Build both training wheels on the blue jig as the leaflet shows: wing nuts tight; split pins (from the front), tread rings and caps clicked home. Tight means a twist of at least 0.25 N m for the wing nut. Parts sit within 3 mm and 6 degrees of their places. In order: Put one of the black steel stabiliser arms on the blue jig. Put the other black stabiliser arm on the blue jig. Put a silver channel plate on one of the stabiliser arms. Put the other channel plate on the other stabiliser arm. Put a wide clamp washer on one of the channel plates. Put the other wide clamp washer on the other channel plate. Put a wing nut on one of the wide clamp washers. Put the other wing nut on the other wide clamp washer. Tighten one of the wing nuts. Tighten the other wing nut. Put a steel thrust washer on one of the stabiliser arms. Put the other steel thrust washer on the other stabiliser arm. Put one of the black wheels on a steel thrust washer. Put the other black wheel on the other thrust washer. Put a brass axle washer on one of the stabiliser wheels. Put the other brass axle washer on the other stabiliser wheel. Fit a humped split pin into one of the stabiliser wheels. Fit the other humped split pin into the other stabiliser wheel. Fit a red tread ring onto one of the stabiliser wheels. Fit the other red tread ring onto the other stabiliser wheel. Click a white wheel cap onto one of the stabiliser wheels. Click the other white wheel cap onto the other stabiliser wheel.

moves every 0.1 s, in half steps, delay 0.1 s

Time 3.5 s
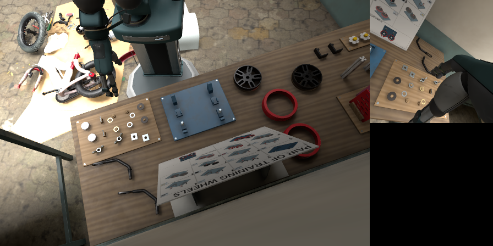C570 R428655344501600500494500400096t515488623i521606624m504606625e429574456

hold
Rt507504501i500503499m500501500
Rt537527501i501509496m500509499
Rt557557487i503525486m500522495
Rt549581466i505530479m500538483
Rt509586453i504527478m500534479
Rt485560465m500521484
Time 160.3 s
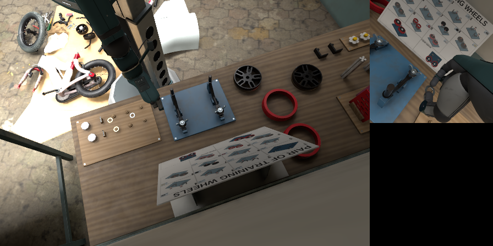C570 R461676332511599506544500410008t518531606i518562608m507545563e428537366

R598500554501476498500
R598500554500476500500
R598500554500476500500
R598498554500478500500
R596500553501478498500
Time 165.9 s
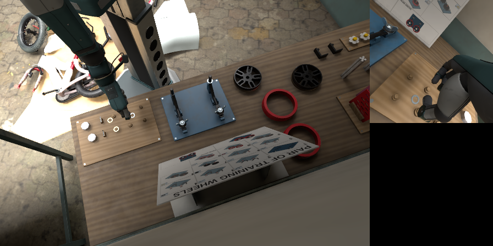C570 R427689330505600502528500404017t517524607i517570608m506544574e415549352

hold
R500532500
R503562499
R502564501
R500550500
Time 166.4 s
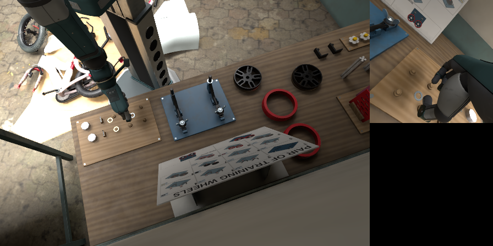C570 R427696330504600501528500404017t517524607i517570608m506544574e415556349

R500538500
R499528502
R500514500
hold
R500502500t501505500i501495500
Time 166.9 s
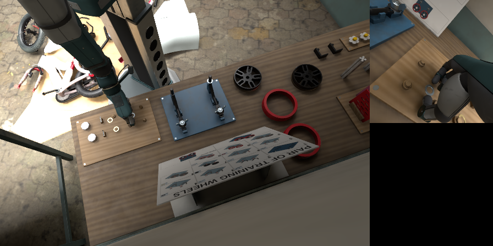C570 R427705330504600501528500404017t517524607i517569607m506544574e416565346

hold
hold
Ri500495500
Rt500502500
Rt500502500i500495500
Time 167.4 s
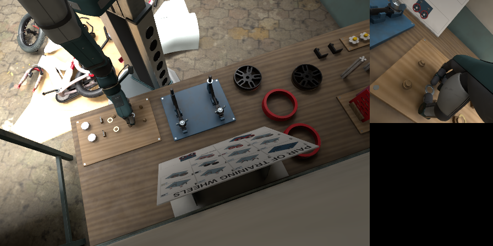C570 R427705330504600501528500404010t517529606i518564607m506544574e416565346

Rt500503500i500495500
Rt500500499i500499499
Rt500503498i500497498m500500498
Rt501505497i501495497m500500497
Rm500500497
Rt500504498m500500497
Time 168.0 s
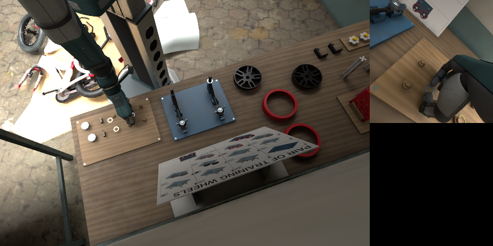C570 R427705330505600501528500404008t518530606i518562608m506544572e416565346

Rm500500497
Rm500500497
hold
R500498500m500500497
R500480500
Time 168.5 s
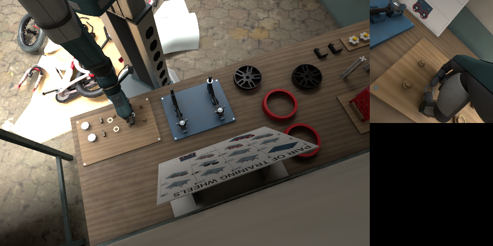C570 R427705330505600501528500404008t518530607i518562608m506544568e416565346

R502458501m500500497
R515434506500496500500t499502498i501496498m500500497
R535422511500490500500t499500499i501497499m500501498
R562432520500482500500m500501500
R583452529502476501500t499501499m500500501
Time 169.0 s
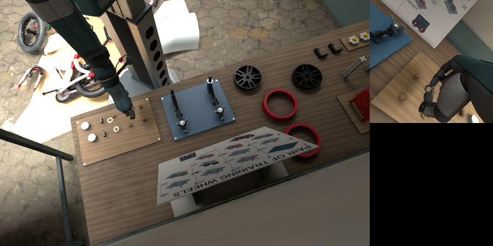C570 R432691331505600501533500406009t518530606i518562608m506544564e417553351

R592462532502474501500t500502498i500496498
R595464532500474500500t500503498m500500499
R597464533500474500500t500504498i501495497
R596466534501476498500i501494497
R594472533501478498500
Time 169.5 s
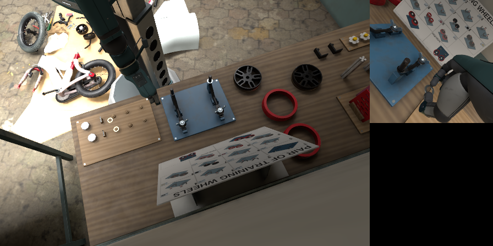C570 R455681339503600503554500416008t518530606i518562608m506544564e429541364

R584478530501480498500
R554488519500488500500m500501499
R523494509
Rt500502498i501496498
Rt499500499i500497499m500499501
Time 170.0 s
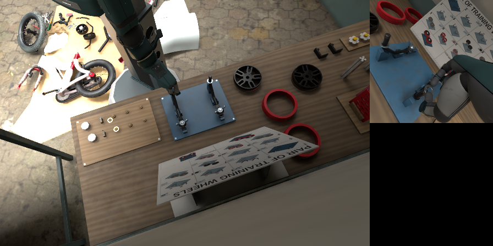C570 R469677343503600503563500423009t518530607i518562608m506545563e436538372

R501502503500500500500m500499503
hold
R500502500498498499500m500500502
R502504501496494500500
R502508501495492501500
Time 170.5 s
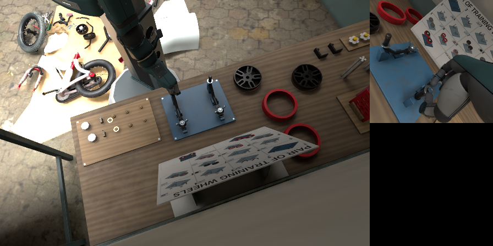C570 R469678343504600502564500423009t517530606i518562608m506544566e436538372

R502508501
R500508500
R499510502
R499516502501502498500
R500520500502506497500
